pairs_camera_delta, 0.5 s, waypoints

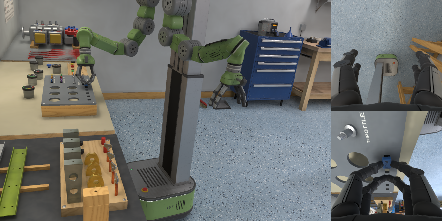R -427 -150 1746, 2 100 5, 95 -3 31, 13, tips 19 -14 146, 18 15 146, -18 5 145, -18 -5 145. L 271 -30 1424, -9 92 37, -92 7 -39, 126, tips 18 74 147, 18 -74 147, -18 -74 147, -18 74 147. Base. Camera 647, 9 -92 -37

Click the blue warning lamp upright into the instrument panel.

R: position x=-1 y=+7 z=+3 grip=+4 thumb thumb_x=+0 thumb_y=-2 thumb_z=+0 index index_x=+0 index_y=+2 index_z=+0 middle middle_x=+0 middle_y=+2 middle_z=+0 ring ring_x=+0 ring_y=-2 ring_z=+0 | L: position x=+0 y=+0 z=+0 | base forward=+0 left=+0 turn_left=+0.0
